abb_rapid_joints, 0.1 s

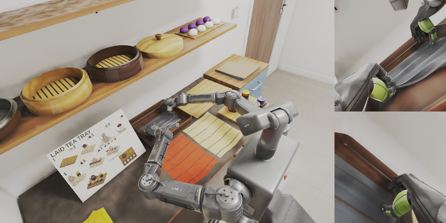R joints 86 27 -88 65 48 -51 54, 725 -163 29, 26 1 -97, 97 -1 25, 46, tips 15 16 124, 21 77 126, 4 77 125, -12 78 122, -28 80 109. L joints 80 25 -86 89 25 -58 70, 653 42 30, 41 -6 -91, -90 15 -41, 0, tips 15 -33 124, 21 -47 124, 5 -46 125, -13 -47 122, -28 -49 109. Torso joints 242. Base. Camera -55 533 939, 56 -50 -66, -73 -67 -11
T_ROB_R: MoveAbsJ [85.8,27.1,-87.9,65.5,47.7,-50.7,54.1], vmax, fine, tool0;
T_ROB_R: g_MoveTo 46.0;
T_ROB_R: Set_thumb [14.5,16.3,124.4];
T_ROB_R: Set_index [20.9,77.4,125.7];
T_ROB_R: Set_middle [4.2,77.4,125.4];
T_ROB_R: Set_ring [-12.4,78.5,121.8];
T_ROB_R: Set_little [-27.5,80.1,109.1];
T_ROB_L: MoveAbsJ [79.9,25.4,-85.7,88.8,24.7,-58.4,70.5], vmax, fine, tool0;
T_ROB_L: g_MoveTo 0.0;
T_ROB_L: Set_thumb [14.8,-32.8,123.9];
T_ROB_L: Set_index [20.5,-46.7,124.4];
T_ROB_L: Set_middle [4.8,-45.8,124.7];
T_ROB_L: Set_ring [-12.6,-47.1,121.9];
T_ROB_L: Set_little [-28.0,-49.3,109.5];
Set_torso [242.5];
Set_base [0.0,0.0,0.0];

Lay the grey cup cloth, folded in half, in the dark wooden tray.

T_ROB_R: MoveAbsJ [85.6,27.0,-88.0,65.3,47.4,-50.4,54.3], vmax, fine, tool0;
T_ROB_R: g_MoveTo 47.1;
T_ROB_R: Set_thumb [14.7,15.5,124.5];
T_ROB_R: Set_index [20.8,77.4,125.6];
T_ROB_R: Set_ring [-12.3,78.6,121.7];
T_ROB_R: Set_little [-27.5,80.0,109.2];
T_ROB_L: MoveAbsJ [79.9,25.4,-85.7,88.7,24.8,-58.4,70.4], vmax, fine, tool0;
T_ROB_L: Set_thumb [16.4,-46.2,119.8];
T_ROB_L: Set_index [19.8,-38.6,120.7];
T_ROB_L: Set_middle [4.9,-41.9,122.9];
T_ROB_L: Set_ring [-12.6,-47.0,121.9];
T_ROB_L: Set_little [-27.6,-50.0,109.4];
